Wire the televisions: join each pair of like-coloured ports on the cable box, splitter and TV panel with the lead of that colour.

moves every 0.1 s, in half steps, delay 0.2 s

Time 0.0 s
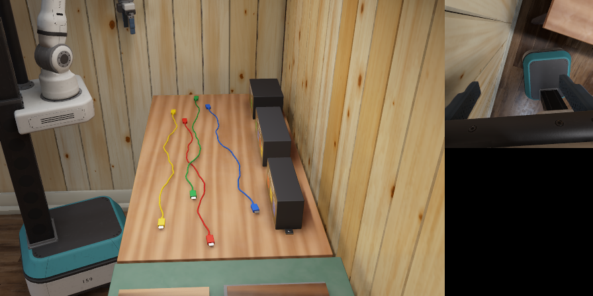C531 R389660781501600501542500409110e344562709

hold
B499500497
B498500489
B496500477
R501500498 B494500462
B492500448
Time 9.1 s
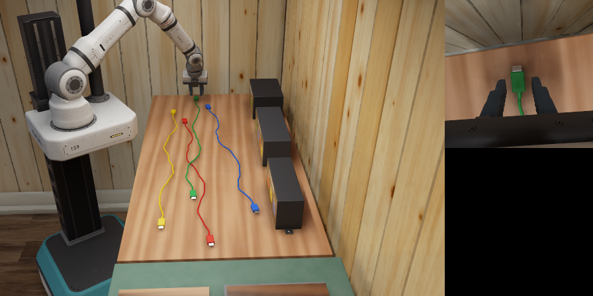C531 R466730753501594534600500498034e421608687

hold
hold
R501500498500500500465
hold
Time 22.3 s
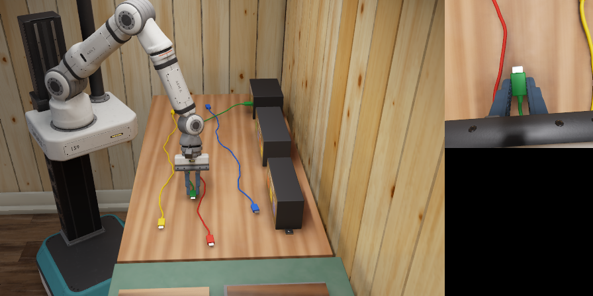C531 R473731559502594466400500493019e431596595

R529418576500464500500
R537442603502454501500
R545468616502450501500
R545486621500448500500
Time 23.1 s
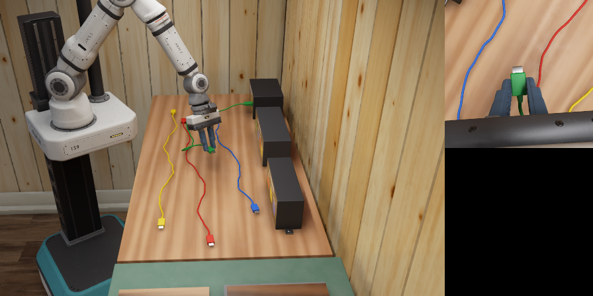C531 R488711598521594472422499438019e422580618

R543506626503450499500
R543506626502450501500
R543510626502448501500
R544516624502448501500
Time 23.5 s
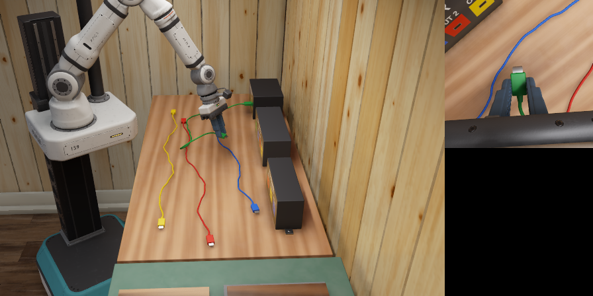C531 R498712626529594483451499413019e425582630

R543528622501450498500
R543538615501452498500
R552540593502462501500
R561538564502476501500
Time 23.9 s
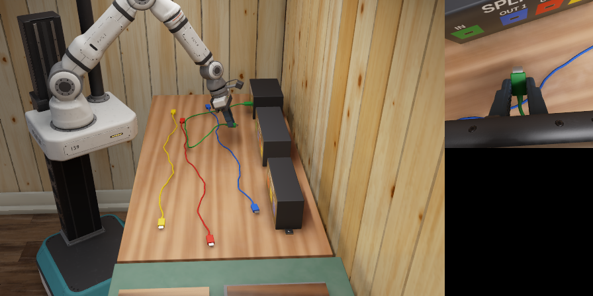C531 R509718656534594496492499400019e432591644

R553526534500488500500
R537514510
R517504500
R505500498503500499500
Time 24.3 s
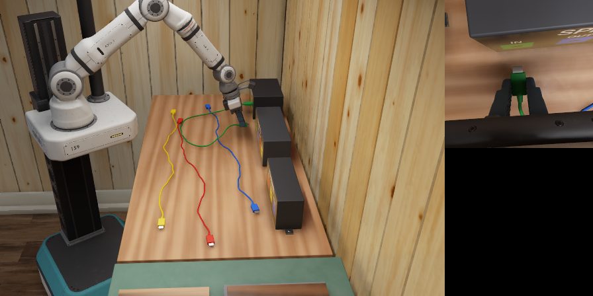C531 R519723665533594500503499400019e438600647

hold
hold
hold
hold
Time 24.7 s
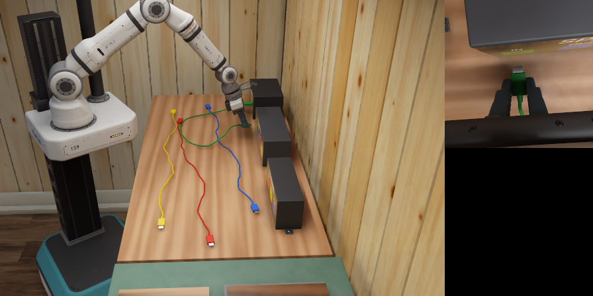C531 R520724665534594501503500400019e439601647

hold
R511500498
R522500498
R524502499
R522500500
R521498502
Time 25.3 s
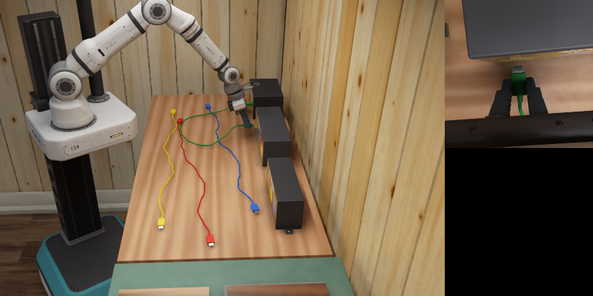C531 R523724664534594501503500400019e440603647

R523498502
R525498501
R527498502
R525498501
